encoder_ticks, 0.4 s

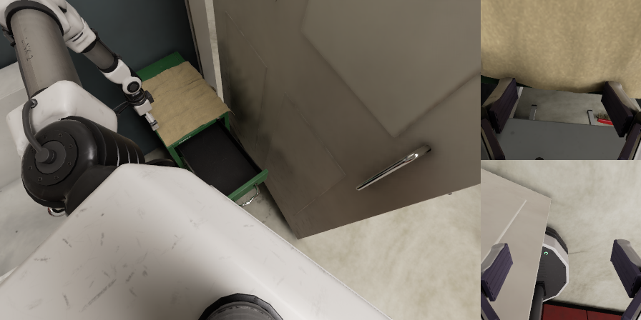R joints 113 0 94 0 -19 0, 563 -248 763, 0 0 -100, 0 -100 0, 96. L joints 103 68 92 -78 -16 -2, 286 619 625, -5 2 -100, -21 -98 0, 86. Torso joints 634. Camera 101 36 1421, 30 23 -92, 60 -80 0
3339,2049,3116,2046,1826,2049,96,3222,2818,3095,1158,1871,2031,86,634

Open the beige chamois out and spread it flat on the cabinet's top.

3339,2049,3116,2046,1826,2049,96,3299,2854,3080,1214,1781,1932,83,634
